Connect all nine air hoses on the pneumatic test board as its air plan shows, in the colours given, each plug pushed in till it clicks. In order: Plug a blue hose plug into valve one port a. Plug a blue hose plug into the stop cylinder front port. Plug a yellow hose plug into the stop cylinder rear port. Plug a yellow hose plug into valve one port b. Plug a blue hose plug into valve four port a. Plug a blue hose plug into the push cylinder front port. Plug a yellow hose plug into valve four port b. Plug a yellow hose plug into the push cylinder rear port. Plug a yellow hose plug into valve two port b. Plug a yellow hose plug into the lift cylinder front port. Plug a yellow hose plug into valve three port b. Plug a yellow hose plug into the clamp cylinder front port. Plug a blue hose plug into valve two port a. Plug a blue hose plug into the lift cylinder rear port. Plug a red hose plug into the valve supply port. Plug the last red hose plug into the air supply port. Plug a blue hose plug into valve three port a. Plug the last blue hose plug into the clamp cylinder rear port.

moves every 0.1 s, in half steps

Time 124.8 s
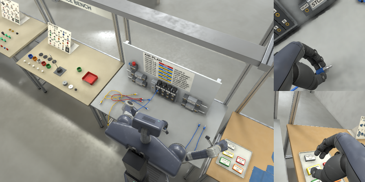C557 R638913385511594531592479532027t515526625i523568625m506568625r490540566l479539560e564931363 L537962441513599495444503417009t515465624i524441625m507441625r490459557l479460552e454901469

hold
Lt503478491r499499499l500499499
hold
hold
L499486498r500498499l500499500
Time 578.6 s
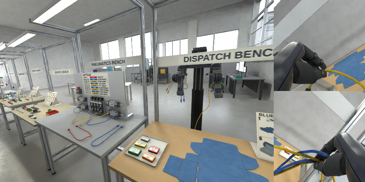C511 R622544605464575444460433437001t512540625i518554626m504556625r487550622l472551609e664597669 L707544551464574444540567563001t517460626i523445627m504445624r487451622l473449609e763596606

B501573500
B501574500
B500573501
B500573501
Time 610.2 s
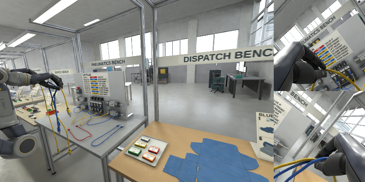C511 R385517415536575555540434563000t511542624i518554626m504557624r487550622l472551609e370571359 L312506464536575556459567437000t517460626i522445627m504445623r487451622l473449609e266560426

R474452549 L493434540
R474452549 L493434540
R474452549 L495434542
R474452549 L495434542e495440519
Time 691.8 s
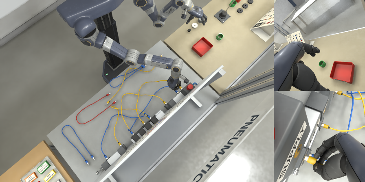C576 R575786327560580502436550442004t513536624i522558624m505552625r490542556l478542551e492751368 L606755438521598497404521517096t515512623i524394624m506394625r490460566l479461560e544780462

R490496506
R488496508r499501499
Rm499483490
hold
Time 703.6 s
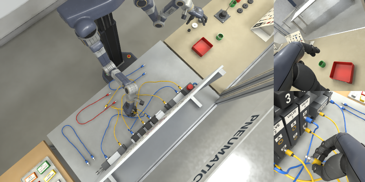C576 R494799279536592484436512424009t515534624i524558625m506559625r490543556l478542551e448784363 L606755437521598497404521517096t515512623i524394624m506394625r490460566l479461560e544780462

R478552430494522502500
R492560436496516502500
R504558448496510502500
R512546464
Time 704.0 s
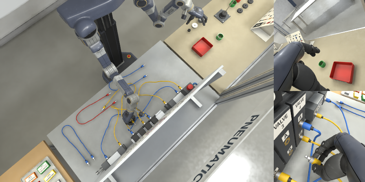C576 R491812264532592477426509433009t516534624i524558625m506559624r490543556l478542551e450781357 L606755437521598497404521517096t515512623i524394624m506394625r490460566l479461560e544780462

R512530482t503524491i497486495
R506512494
hold
hold
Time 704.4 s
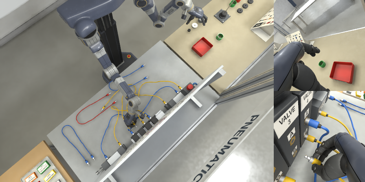C576 R493816262532592476426509433009t516534624i524558626m506558624r490543556l478542551e451780356 L606755437521598497404521517096t515512623i524394624m506394625r490460566l479461560e544780462

hold
hold
hold
hold
R498498502
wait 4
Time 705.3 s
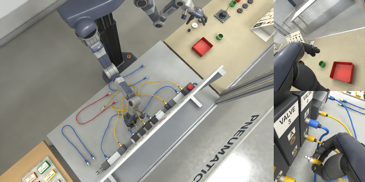C576 R493816262532592476426508433009t516534624i524558626m506558624r490543556l478542551e451780356 L606755437521598497404521517096t515512623i524394624m506394625r490460566l479461560e544780462

hold
hold
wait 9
Rt502524490i497486494m500491496
hold
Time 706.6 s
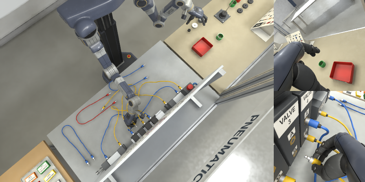C576 R493816262532592476426508433009t516534624i524558626m506558624r490543556l478542551e451780356 L606755437521598497404521517096t515512623i524394624m506394625r490460566l479461560e544780462

hold
hold
hold
hold
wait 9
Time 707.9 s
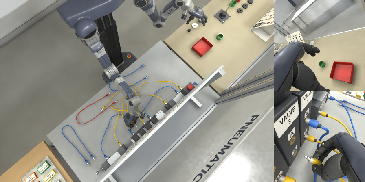C576 R493816262532592476426508433009t515534624i523558625m507558624r490543556l478542551e451780356 L606755437521598497404521517096t515512623i524394624m506394625r490460566l479461560e544780462

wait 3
R500498500
R508498492
R516496486
R516496486
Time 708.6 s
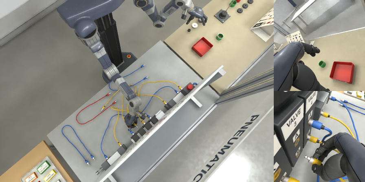C576 R494816261532592476426509433009t515534624i523558625m507558624r490543556l478542551e453779354 L606755437521598497404521517096t515512623i524394624m506394625r490460566l479461560e544780462

R514498486
R510498488
R506498492
R502498496
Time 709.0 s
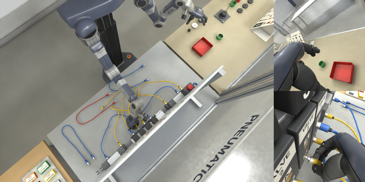C576 R497816258532592477426508433009t515534624i523558625m507558624r490543556l478542551e455776352 L606755437521598497404521517096t515512623i524394624m506394625r490460566l479461560e544780462

hold
hold
hold
hold
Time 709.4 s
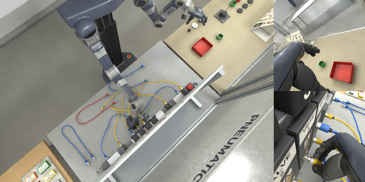C576 R497816257532592477426508433009t514534624i523558625m507558624r490543556l478542551e455776351 L606755437521598497404521517096t515512623i524394624m506394625r490460566l479461560e544780462

hold
R500494500
R500492500
R500490500
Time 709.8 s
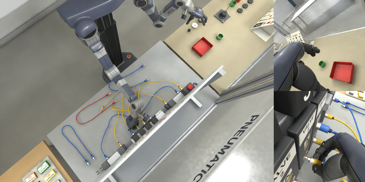C576 R497815257532592477426508433009t514534624i523558625m507558624r490543556l478542551e455776351 L606755437521598497404521517096t515512623i524394624m506394625r490460566l479461560e544780462

R500488498
R502488496
R504490494
R510492490t506525491i498487495
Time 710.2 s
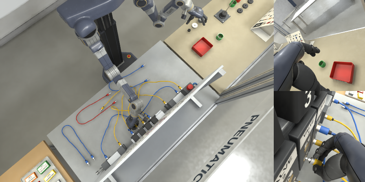C576 R497814257532592477426508433009t512534624i523557625m507559625r490543556l478542551e455776351 L606755437521598497404521517096t515512623i524394624m506394625r490460566l479461560e544780462

R516494486
R516494486498500498500
R512494490t511525491m498489495
hold
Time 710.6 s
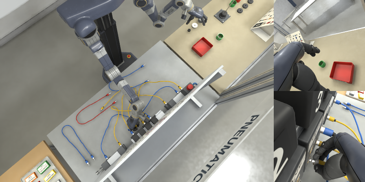C576 R499814255532592477426509433004t511537623i523556625m507558624r490543556l478542551e457774349 L606755437521598497404521517096t515512623i524394624m506394625r490460566l479461560e544780462

hold
hold
Ri498488495m500490496
hold
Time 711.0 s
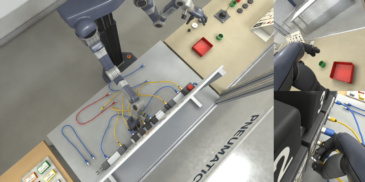C576 R500813255532592476426508433002t517538624i524555625m505555624r490543556l478542551e457774349 L606755437521598497404521517096t515512623i524394624m506394625r490460566l479461560e544780462

hold
Rt502522490m500492496
R496500504
R480500522
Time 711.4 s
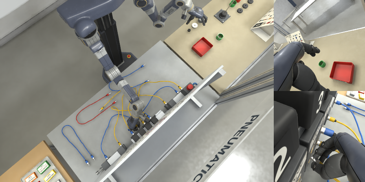C576 R500813255532592476426508433003t519537624i524555625m505556624r490543556l478542551e457774349 L606755437521598497404521517096t515512623i524394624m506394625r490460566l479461560e544780462

R466500536t499522491i497488495
R472498526
R488498510
hold
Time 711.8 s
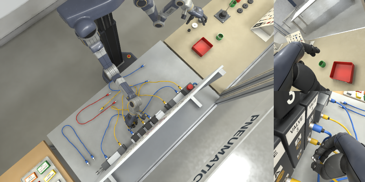C576 R495813260532592476426509433002t519537624i524554624m505556624r490543556l478542551e453778354 L606755437521598497404521517096t515512623i524394624m506394625r490460566l479461560e544780462

hold
Rt497522491
hold
R490484510
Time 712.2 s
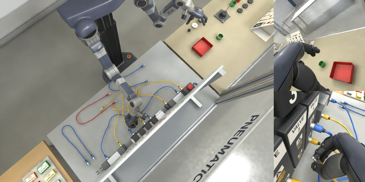C576 R495813260532592476426508433004t518537624i524555625m505556624r490543556l478542551e453778354 L606755437521598497404521517096t515512623i524394624m506394625r490460566l479461560e544780462

R480464520
R462450528502504500500
R444444532502508504500t496521491i498490496m500492496
R426454526504512508500t496524490i497489496m500491496
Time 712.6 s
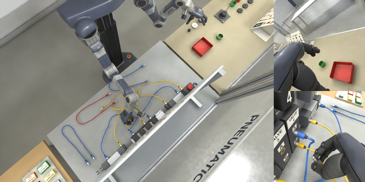C576 R486802266530592476423508436005t518536624i524555625m505557624r490543556l478542551e450781357 L606755437521598497404521517096t515512623i524394624m506394625r490460566l479461560e544780462

R412474519508518510500m500490496
R404488511510522512500m500489495
R402496507510522512500t497523490
R402502503508522512500
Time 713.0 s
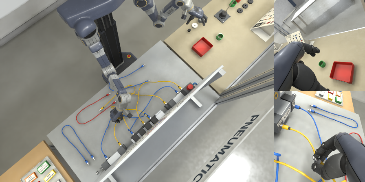C576 R465800268518596478414505449006t517536624i523556625m505558625r490543556l478542551e447782358 L606755437521598497404521517096t515512623i524394624m506394625r490460566l479461560e544780462

R404510499508524510500t495516494i499492497m500492497
R406520493508526510500
R408528487506526510500
R412532483506526508500m500491496
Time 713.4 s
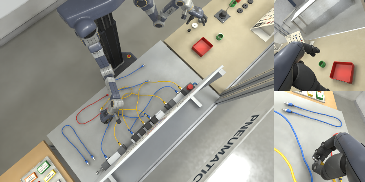C576 R444805266507598481406501467007t516535624i524555625m505559626r490543556l478542551e444782356 L606755437521598497404521517096t515512623i524394624m506394625r490460566l479461560e544780462

R412534481506526506500
R414538480504524506500
R418546482504522506500
R434556484504518506500t498519493i498492497m500489495
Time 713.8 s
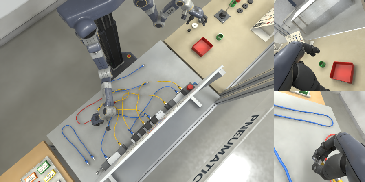C576 R428813263501599484402498483006t515535624i524555625m505559626r490543556l478542551e442781352 L606755437521598497404521517096t515512623i524394624m506394625r490460566l479461560e544780462

R456570486502510504500t498522491i498491496m500488494
R474568490500504502500t499524490i497490495m500486493
R486552494500502500500
R496530498i498491496
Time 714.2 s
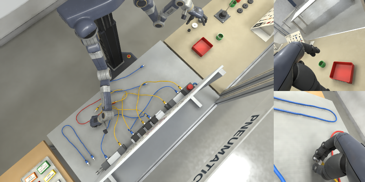C576 R421828260499599486401497488006t514536624i523555624m506559625r490543556l478542551e440780349 L606755437521598497404521517096t515512623i524394624m506394625r490460566l479461560e544780462

hold
R498500502
hold
Rt505515494i498493498m499493497
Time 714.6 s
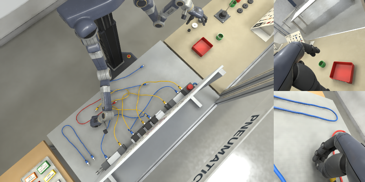C576 R421829260499599486401497488000t513545621i523550623m506553623r490543556l478542551e440780349 L606755437521598497404521517096t515512623i524394624m506394625r490460566l479461560e544780462

R500500502t502495503i501502502m500500502r500497511l501497509
Rt502496503i501501502m500499502
Rt501498503i501499502m501498502
Rt501500500i499500500m500499500r500500502l500500502
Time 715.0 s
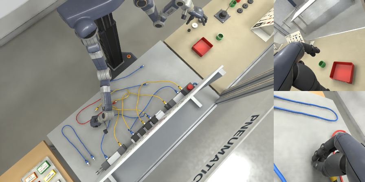C576 R421829260499599486401497488000t514542624i524552626m506553625r490540566l479539559e440780349 L606755437521598497404521517096t515512623i524394624m506394625r490460566l479461560e544780462

Rt501498500i500502500m500503500
Rt501489500i502513501m500511500
Rt500480501i501518501m500519500
Rt500480501i500518500m500517500
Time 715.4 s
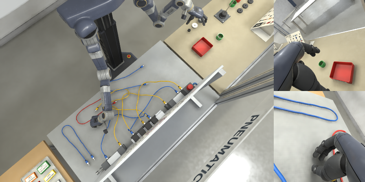C576 R421829260499599486401497488014t515533624i525562626m506563626r490540566l479539559e440780349 L606755437521598497404521517096t515512623i524394624m506394625r490460566l479461560e544780462

Rt500487500i499512499m500512500
hold
hold
Rt500499500
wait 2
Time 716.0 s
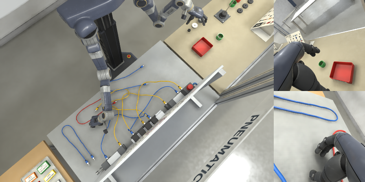C576 R421829260499599486401497488040t515519625i524574625m506574626r490540566l479539559e440780349 L606755437521598497404521517096t515512623i524394624m506394625r490460566l479461560e544780462

hold
hold
R498488502
R496474504
R494456506
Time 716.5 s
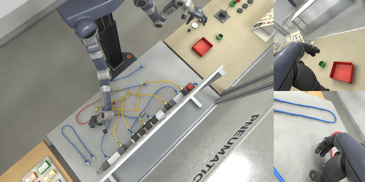C576 R421826260499599486401497488040t515519625i524574625m506574626r490540566l479539559e440780350 L606755437521598497404521517096t515512623i524394624m506394625r490460566l479461560e544780462

R494442508
R494430508
R492424508
R494442506
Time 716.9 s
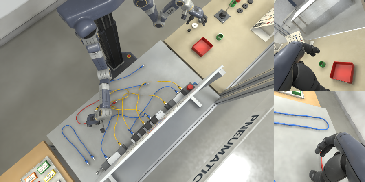C576 R419810262499599485401497488040t515519625i524574625m506574626r490540566l479539559e440779349 L606755437521598497404521517096t515512623i524394624m506394625r490460566l479461560e544780462

R496476504
R498496502
hold
Rt500502500i500499500m500499500
R502502514500508500500t500506500i500495500m500494500
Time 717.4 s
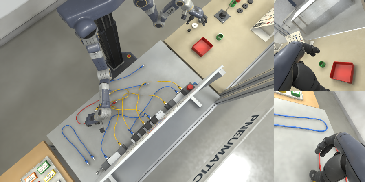C576 R419809262499599486401497488039t515520625i524574625m506574626r490540566l479539559e440779349 L606755437521598497404521517096t515512623i524394624m506394625r490460566l479461560e544780462

R508504532500520500500
R512504542500528500500t500502500i500498500m500498500e504504508
R512504544500530500500t500508498i499496499m500497498
R512506544500530500500t500501500i500499500m500499500
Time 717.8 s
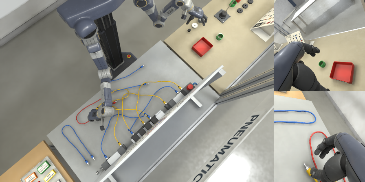C576 R422810271495599486400497509026t515527624i524568625m506569625r490540566l479539559e441780351 L606755437521598497404521517096t515512623i524394624m506394625r490460566l479461560e544780462

R512506544500530498500t500508498i499496499m500495499r500500499l500500499
R512506544500530498500t501512497i499494499m500493499r500500497l501500497
R512506544502530500500t500498500i500500501m500500501r500500501l501500500
R508504534502522500500i501502501m500503501l500500501
